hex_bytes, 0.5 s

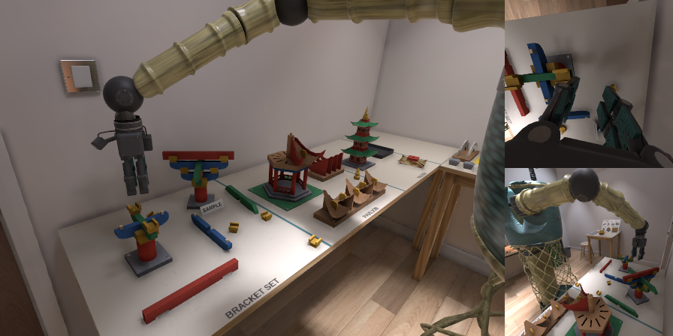R -297 328 660, 1 100 0, -32 1 95, 43. Camera 502, 1 38 92, 100 -3 0

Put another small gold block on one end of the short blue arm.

775A8996C7EC800CA8953
